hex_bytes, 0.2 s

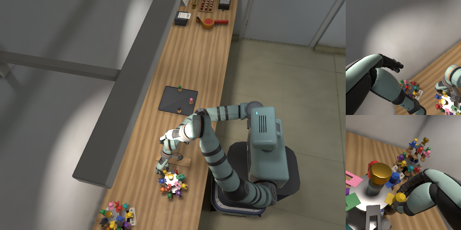R -120 1281 358, 15 96 -22, -81 -1 -59, 16, tips 13 24 105, 18 53 106, 3 53 105. L -41 858 364, 0 100 0, 99 0 -11, 81, tips 13 10 103, 18 -89 104, 3 -90 105. Base. Camera 1498, -5 87 49, 100 6 0

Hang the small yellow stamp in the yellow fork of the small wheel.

800800800800800800C487FE7F380480382B8027FF82A806800800800800800800000800800800800800800800800800800800800
